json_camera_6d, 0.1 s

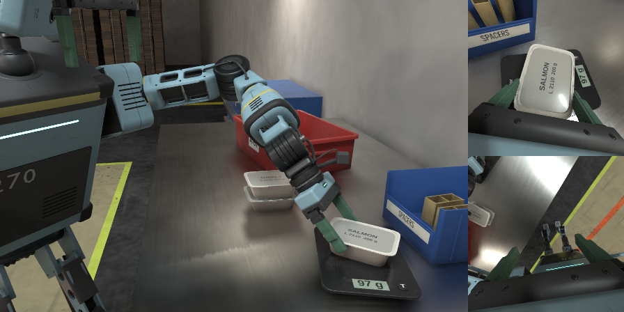R -213 -165 596, 0 94 34, -60 28 -75, 110. L 229 157 735, 58 81 -6, -50 30 -81, 96. Camera 453, 0 -94 -34
{"right": {"position": [-0.213, -0.165, 0.596], "rotation": [0.803, 0.201, -0.561, -0.595, 0.277, -0.754], "gripper": 0.110}, "left": {"position": [0.229, 0.157, 0.735], "rotation": [0.643, -0.497, -0.583, -0.504, 0.299, -0.810], "gripper": 0.096}}

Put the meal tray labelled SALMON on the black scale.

{"right": {"position": [-0.213, -0.165, 0.596], "rotation": [0.803, 0.201, -0.561, -0.595, 0.277, -0.754], "gripper": 0.110}, "left": {"position": [0.229, 0.156, 0.735], "rotation": [0.641, -0.499, -0.583, -0.504, 0.299, -0.810], "gripper": 0.085}}
